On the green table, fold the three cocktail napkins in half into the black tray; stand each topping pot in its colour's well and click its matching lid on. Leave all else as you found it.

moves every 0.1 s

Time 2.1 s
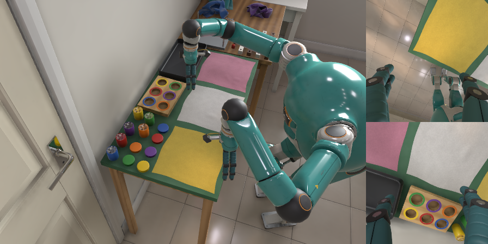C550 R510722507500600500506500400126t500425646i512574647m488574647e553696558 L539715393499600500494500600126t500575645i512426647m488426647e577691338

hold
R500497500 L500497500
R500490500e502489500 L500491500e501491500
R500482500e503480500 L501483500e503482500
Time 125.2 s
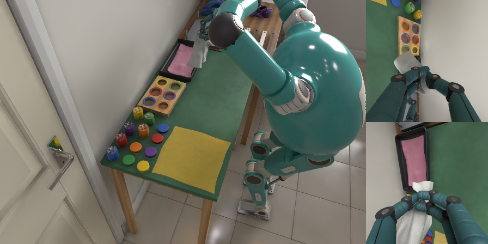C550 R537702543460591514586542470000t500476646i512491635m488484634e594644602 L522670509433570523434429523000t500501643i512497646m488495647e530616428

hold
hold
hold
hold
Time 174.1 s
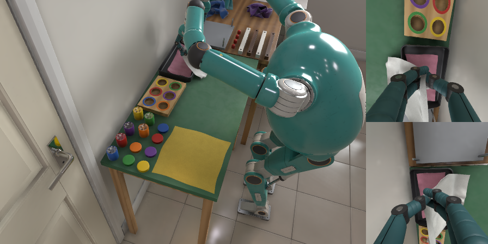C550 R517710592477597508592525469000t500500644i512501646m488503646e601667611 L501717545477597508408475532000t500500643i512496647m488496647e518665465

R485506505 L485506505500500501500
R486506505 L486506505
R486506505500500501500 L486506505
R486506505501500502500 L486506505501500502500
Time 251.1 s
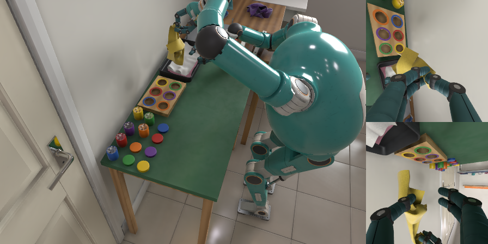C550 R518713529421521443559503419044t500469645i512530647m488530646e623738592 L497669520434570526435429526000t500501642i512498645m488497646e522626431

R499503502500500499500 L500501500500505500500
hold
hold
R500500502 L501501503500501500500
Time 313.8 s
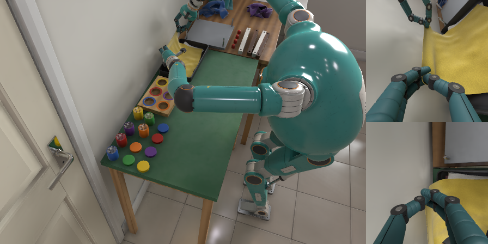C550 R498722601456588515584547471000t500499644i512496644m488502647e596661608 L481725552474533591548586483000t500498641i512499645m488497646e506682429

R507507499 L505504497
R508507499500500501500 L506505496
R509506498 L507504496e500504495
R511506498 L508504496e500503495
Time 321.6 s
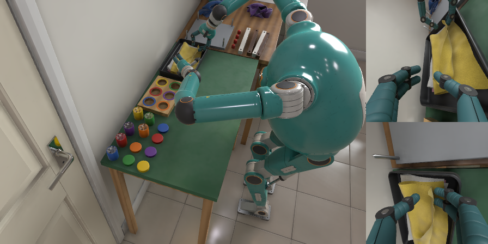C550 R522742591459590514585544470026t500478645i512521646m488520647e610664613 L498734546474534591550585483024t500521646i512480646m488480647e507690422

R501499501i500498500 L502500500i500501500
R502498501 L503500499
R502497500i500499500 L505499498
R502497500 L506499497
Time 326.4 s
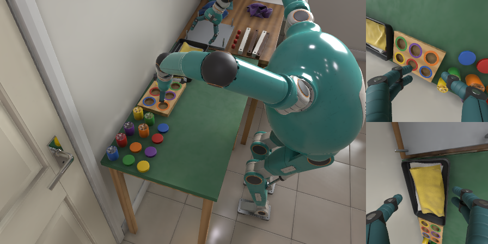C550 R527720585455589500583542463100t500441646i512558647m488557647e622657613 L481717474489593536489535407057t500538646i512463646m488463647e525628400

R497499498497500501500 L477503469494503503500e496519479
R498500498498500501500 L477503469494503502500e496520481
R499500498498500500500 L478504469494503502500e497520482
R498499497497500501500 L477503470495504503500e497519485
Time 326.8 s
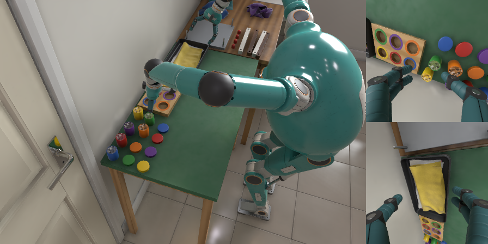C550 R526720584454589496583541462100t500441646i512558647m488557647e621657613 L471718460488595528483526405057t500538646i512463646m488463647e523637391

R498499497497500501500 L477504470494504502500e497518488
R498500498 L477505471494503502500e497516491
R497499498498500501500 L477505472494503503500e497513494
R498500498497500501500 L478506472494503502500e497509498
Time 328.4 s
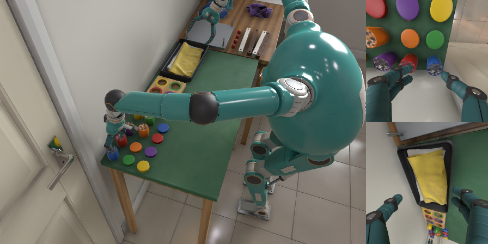C550 R523719581452586485582538457100t500441646i512558647m488557647e621657613 L437730421481598507467500406057t500538646i512463646m488463647e515654392

R499500499499500501500 L490510491
L494507495
R499500500499500500500 L498503498
hold
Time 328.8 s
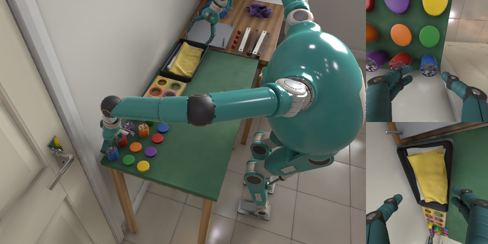C550 R522719580451586484582538457100t500441646i512558647m488557647e621657613 L434733419481598507467500406057t500538646i512463646m488463647e514657393

hold
L499502499
L498504497
L498507497
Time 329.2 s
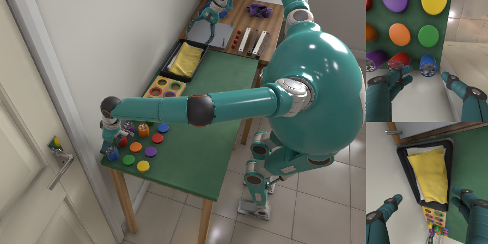C550 R522719580451586484582538457100t500441646i512558647m488557647e621657613 L434734418481598507467500406057t500538646i512463646m488463647e514658393

L498509497
L499509498
L500509499
L500510500
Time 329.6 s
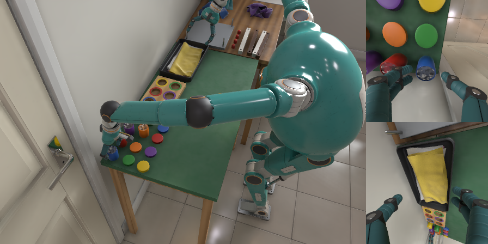C550 R522719580451586484582538457100t500441646i512558647m488557647e621657613 L433738417481598507467500406057t500538646i512463646m488463647e513660394

L500510500
L500508500
L500508500
R500500500 L500507501500500500500
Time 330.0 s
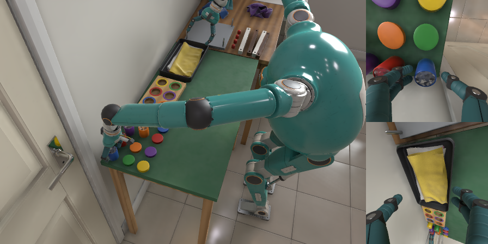C550 R522719580451586484582538457100t500441646i512558647m488557647e621657613 L433742417481598507467500406057t500538646i512464646m488463647e513662394

hold
hold
hold
hold
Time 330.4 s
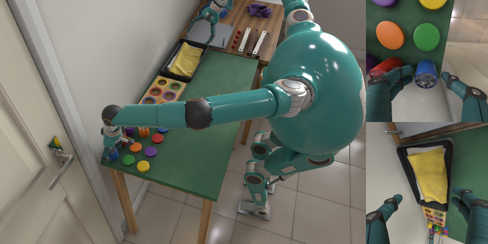C550 R523719580451586484582538457100t500441646i512558647m488557647e621657613 L433742418481598507467500406057t500538646i512464646m488463647e513662394

hold
Lt500495500i500505500m500505500
hold
Lt500495500i500505500m500505500
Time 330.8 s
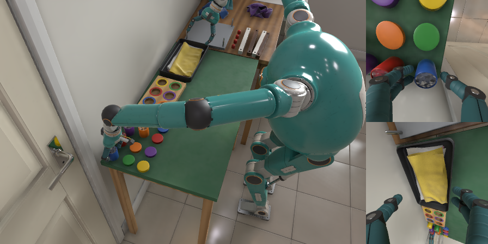C550 R522719580451586484582538457100t500441646i512558647m488557647e621657613 L433742418481598507467500406051t500534646i512467646m488466647e513662394

Lt500495500i500505500m500505500
Lt500494500i500505500m500505500
Lt500494500i500505500m500505500
Lt500494500i500505500m500505500
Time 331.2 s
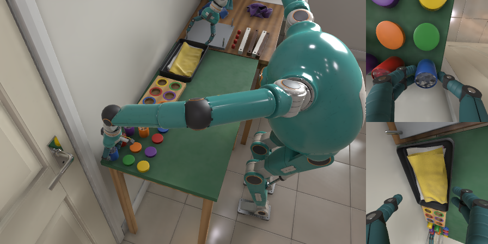C550 R522719580451586484582538457100t500441646i512558647m488557647e621657613 L433742418481598507467500406039t500528646i512472646m488472647e513662394

Lt500494500i500501500m500505500
Lt500499500i500499500m500505500
Lt500493498i500505499m500504499
Lt500487495i500511497m500509497
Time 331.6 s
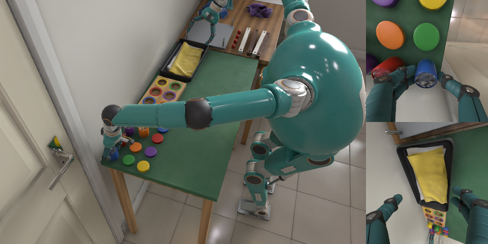C550 R522719580451586484582538457100t500441646i512558647m488557647e621657613 L433742417480598507467500406035t500526646i512473647m488474647e513662394

hold
Lt500488496
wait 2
Lm500509498
hold
Lt500487496
Li500511497m500510497
L500496500
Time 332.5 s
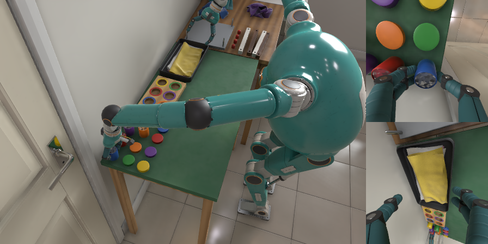C550 R522719580451586484582538457100t500441646i512558647m488557647e621657613 L433742418481598507467500406034t500525645i512473646m488474646e513662394

L500489500
L500482500t500486495
L500479500i500512497m500511497
L501478503500501500500t500485495
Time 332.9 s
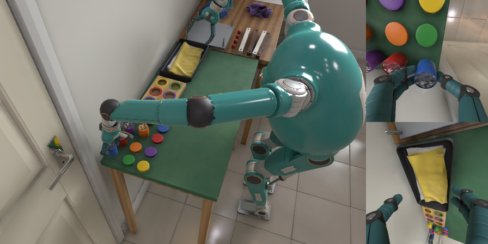C550 R522719580451586484582538457100t500441646i512558647m488557647e621657613 L433734418480598507467500406034t500525645i512473646m488475646e514659393

L503476507500502500500e503485501
L505478514500503500500i500513497
L508485520500504499500m500512497
L510492523500505499500t500484495
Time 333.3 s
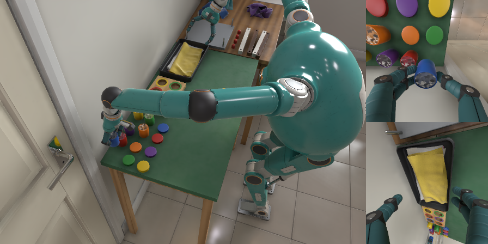C550 R523719580451586484582538457100t500441646i512558647m488557647e621657613 L436726424481598508462500408034t500525645i512473646m488475646e515654394

L510496526500505500500
L511499528500505500500
L513499531500505500500
L514500533500506500500
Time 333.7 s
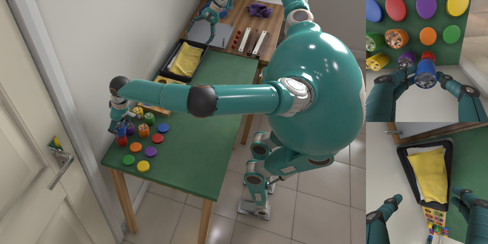C550 R522719580451586484582538457100t500441646i512558647m488557647e621657613 L442726437482598509455500411034t500525645i512473646m488475646e515651396

L514500535500506500500
L515499536501505500500
L516499537501505500500
L516499537500506500500e496494517
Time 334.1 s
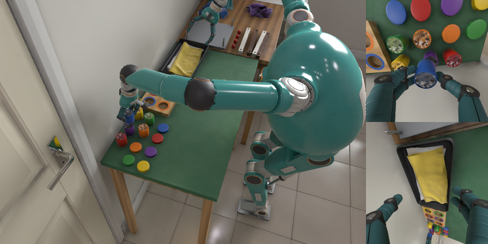C550 R522719580451586484582538457100t500441646i512558647m488557647e621657613 L448726453482598511447500415034t500525645i512473646m488475646e514649400

L516499537500506500500e497493518
L516500537501506499500e497494519
R500500500 L515500536501506499500e497496519
L514500535500505500500e496499519
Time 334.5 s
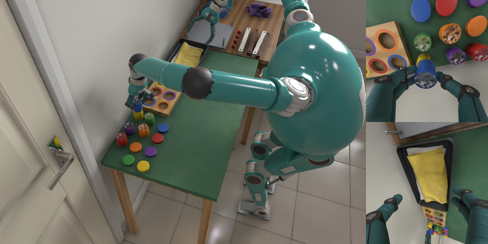C550 R522719580451586484582538457100t500441646i512558647m488557647e621657613 L455726469484598513440501420034t500525645i512473646m488475646e513646408

L514500533500505500500e497499518
L513500530500505500500
L512500528500505500500
L511500527501505500500
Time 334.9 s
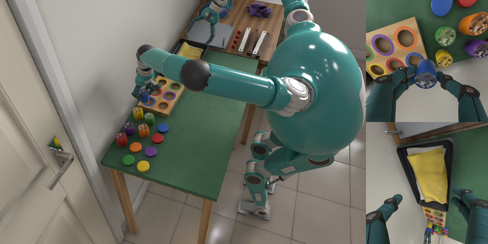C550 R522719580451586484582538457100t500441646i512558647m488557647e621657613 L461725482485598514434500425034t500525645i512473646m488475646e512646416

L510505525501504500500
L508510520500503500500
L506514514500503500500
L504517507500503500500
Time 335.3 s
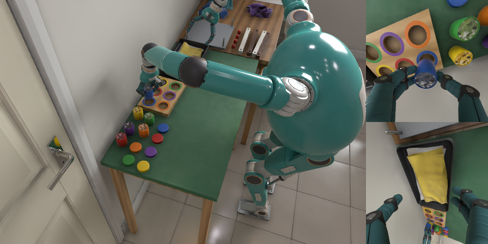C550 R522719580451586484582538457100t500441646i512558647m488557647e621657613 L464730490485598515431500428034t500525645i512473646m488475646e511648422

L502518502
L500513500
L500506500
L500501500
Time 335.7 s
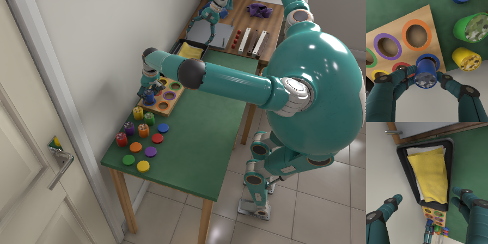C550 R522719580451586484582538457100t500441646i512558647m488557647e621657613 L464735490486598515430500429034t500525645i512473646m488475646e510650424

hold
hold
L499501498
L497502497
L498502498
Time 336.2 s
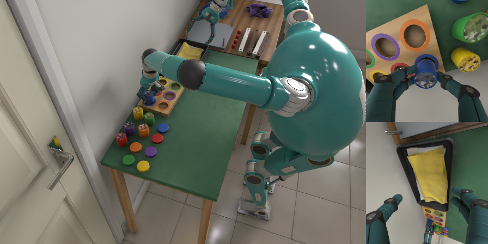C550 R522719580451586484582538457100t500441646i512558647m488557647e621657613 L464736490486598515430500429034t500525645i512473646m488475646e510651423

L500503500
L500504500
L500505500
L500506500
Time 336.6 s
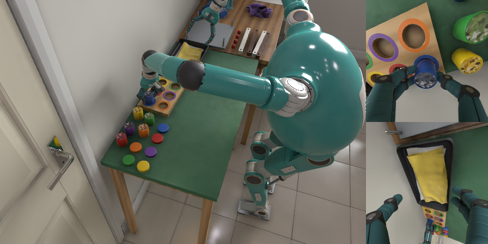C550 R522719580451586484582538457100t500441646i512558647m488557647e621657613 L464737490486598515430500429034t500525645i512473646m488475646e509652423

L501507500
hold
L500501500
hold
hold
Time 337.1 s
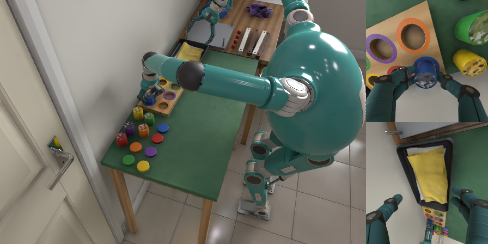C550 R522719580451586484582538457100t500441646i512558647m488557647e621657613 L464739490486598515430500429034t500525645i512473646m488475646e509653424

L500502500
L500504500
L500505500
L500505500
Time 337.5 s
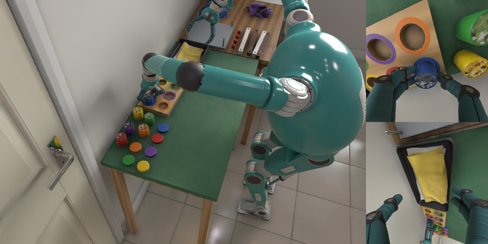C550 R522719580451586484582538457100t500441646i512558647m488557647e621657613 L464740490485598515430500429034t500525645i512473646m488475646e509653424

hold
L501505499
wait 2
L500503499t500492498i500507499m500506499
L500501499t500499500i500501500m500501500
Lt500501500i500499500m500499500
Lt500502500i500497500m500497500
Lt500503500i500496500m500496500
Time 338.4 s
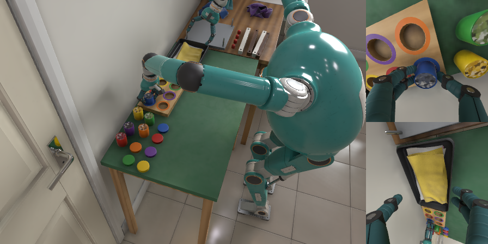C550 R522719580451586484582538457100t500441646i512558647m488557647e621657613 L464740490486598515430500429038t500527646i512471646m488472647e509653424

Lt500509500i500492500m500492500
Li500494500
Li500497500m500496500
hold
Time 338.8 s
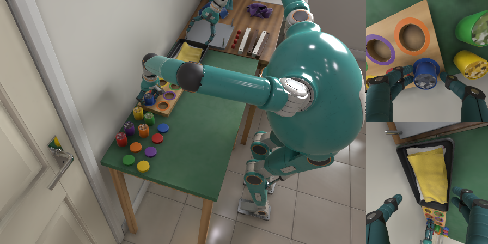C550 R522719580451586484582538457100t500441646i512558647m488557647e621657613 L464741489486598515430500429053t500535646i512465646m488466647e509653424

hold
L500491500
L500482500
L499476497500498500500
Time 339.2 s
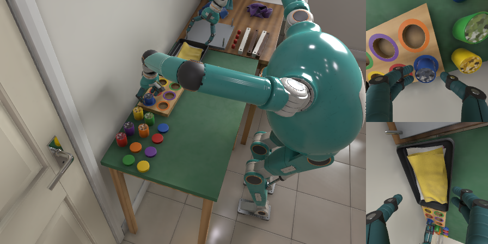C550 R522719580451586484582538457100t500441646i512558647m488557647e621657613 L464736489485598515430500428053t500535646i512465646m488466647e509652423

L497477493500497500500
L493481484500496500500
L489487475500494500500
L487494469500493500500e504494482
